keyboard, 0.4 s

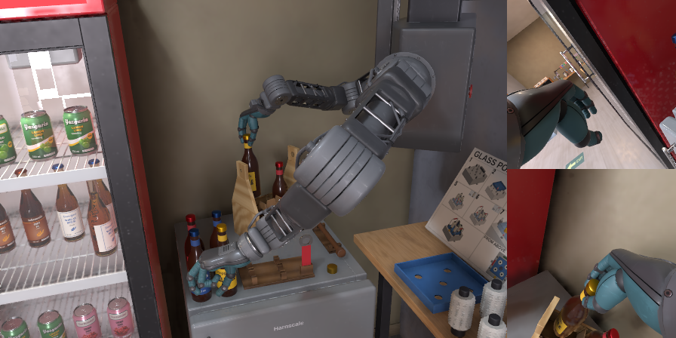R -48 492 1420, -16 99 1, -56 -10 82, 17, tips 15 29 124, 23 60 126, 6 62 125, -10 43 56. L -137 641 836, -31 95 -4, 95 31 5, 33, tips 15 -23 124, 24 -71 125, 6 -71 126, -10 -40 66. Base. Camera 843, -2 39 92, 100 6 0

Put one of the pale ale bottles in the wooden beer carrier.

R> a6 f29 s5 j2 x15
